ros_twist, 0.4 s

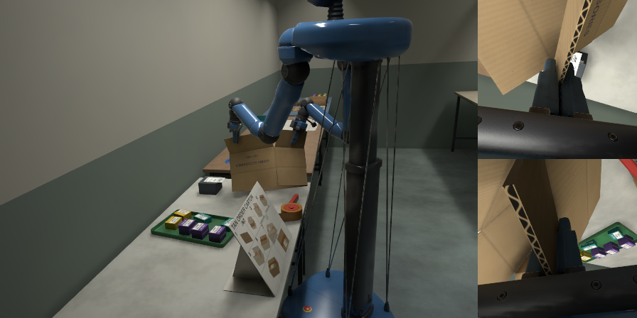R 382 -151 305, 19 38 -90, -93 36 -4, 7. L 619 60 328, 22 -14 -96, -43 87 -23, 7. Base. Camera -817 1428 850, 69 -66 -30, -71 -71 -7

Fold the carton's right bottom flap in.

right_twist: {linear: {x: -0.005, y: 0.079, z: 0.011}, angular: {x: -0.18, y: -0.30, z: 0.22}}
right_gripper: {position: 0.000}
left_twist: {linear: {x: 0.004, y: -0.002, z: 0.036}, angular: {x: 0.70, y: 0.13, z: -0.30}}
left_gripper: {position: 0.000}
cmd_vel: {linear: {x: 0.000, y: 0.000}, angular: {z: 0.000}}
